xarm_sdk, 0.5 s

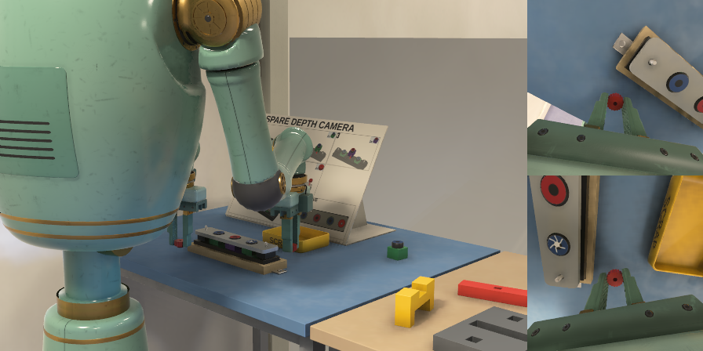R 422 -214 38, -1 0 -100, 100 -4 -1, 24. L 364 24 39, -1 1 -100, -4 -100 -1, 24. Base. Camera -1105 -790 496, 91 38 -18, 38 -92 -1
right.set_servo_cartesian([422.0, -213.5, 37.9, -179.6, 0.0, 87.7])
right.set_gripper_position(187)
left.set_servo_cartesian([364.4, 24.4, 39.0, -179.4, 0.5, -2.2])
left.set_gripper_position(186)
base.move(0.0, 0.0, 0.0)

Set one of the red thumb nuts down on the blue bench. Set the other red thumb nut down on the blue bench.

right.set_servo_cartesian([421.6, -213.6, 15.4, -179.9, 0.4, 79.6])
right.set_gripper_position(0)
left.set_servo_cartesian([363.5, 24.7, 16.5, -179.8, 0.5, -10.8])
left.set_gripper_position(1)
